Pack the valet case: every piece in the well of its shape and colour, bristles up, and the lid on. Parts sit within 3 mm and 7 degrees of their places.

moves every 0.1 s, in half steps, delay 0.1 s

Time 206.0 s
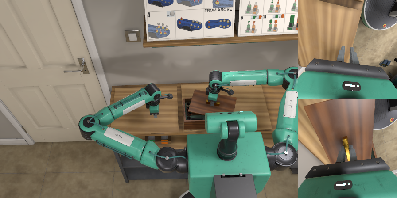C554 R560874511501600499473500404014e650805493 L478875498500600500497500400017e403812444

R467506491499472502500
R487504495
R497498497502498501500
hold
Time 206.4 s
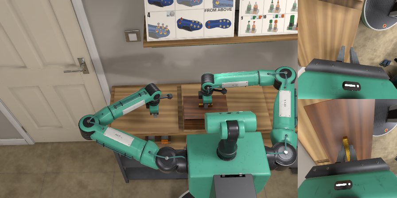C554 R552876510501600499496499400014e642807495 L478875498500600500497500400017e403812444

R502496496500500500500
hold
R503496499
hold
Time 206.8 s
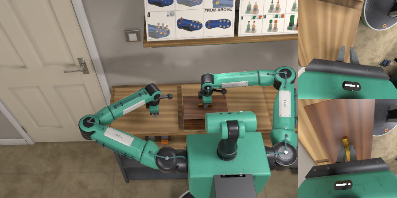C554 R552876510501600499496499400014e642807495 L478875498500600500497500400017e403812444

hold
hold
R500496496496500505500
R498498495492500508500
R500504496
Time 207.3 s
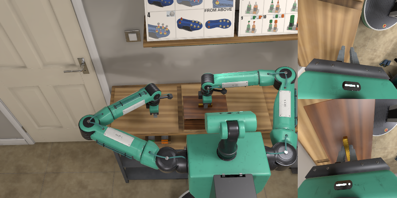C554 R552876510500600498496498400014e643808495 L478875498500600500497500400017e403812444

R503508499499500502500
R506506502
R509502504
R508502501501500498500
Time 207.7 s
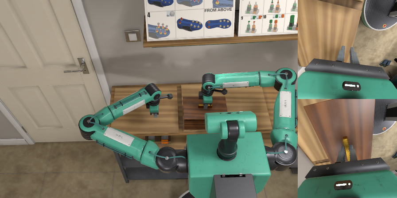C554 R552878510497600496496496400014e644810495 L478875498500600500497500400017e403812444

R503506499504500495500
R500506496506500496500
R500504496506500496500
hold
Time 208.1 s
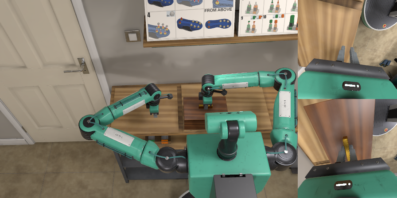C554 R552880510500600498496498400014e643810495 L478875498500600500497500400017e403812444

R502498496
hold
hold
R501500498
R501506498500500500512
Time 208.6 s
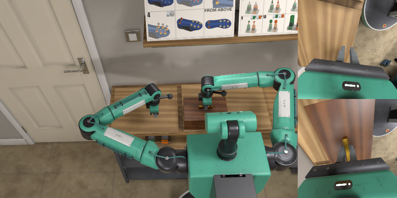C554 R552881510501600500496500400014e642810496 L479875498500600500497500400017e403812444

hold
hold
hold
hold
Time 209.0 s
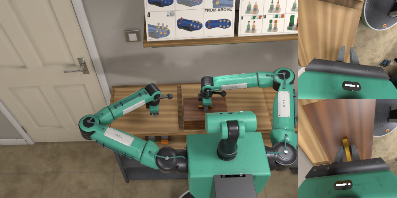C554 R552882510501600499496499400026e642810496 L478876498500600499497499400017e403812444

hold
R503486497
R503472499
R501460498
R502454496e500472496
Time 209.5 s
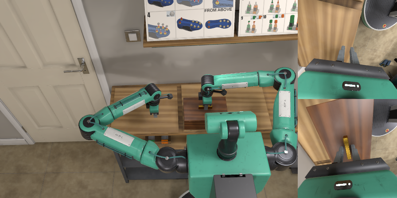C554 R552878510501600499496500400026e642809495 L479875498500600500497500400017e403812444

R511452494
R524452490500500500514
R540452486
R555454482
